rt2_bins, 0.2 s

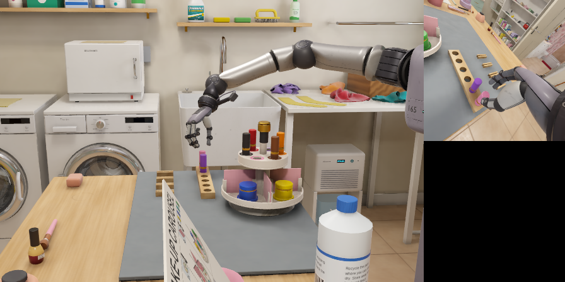R 567 -399 107, -8 30 -95, 97 25 0, 32, tips 13 17 104, 20 62 105, 5 61 105, -8 34 55. Base. Camera 1023 927 486, -33 -91 -26, -94 34 1

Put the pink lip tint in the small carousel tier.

0 128 128 116 128 128 128 176 128 130 128 128 126 128 128 126 128 128 128 128 128 128 128
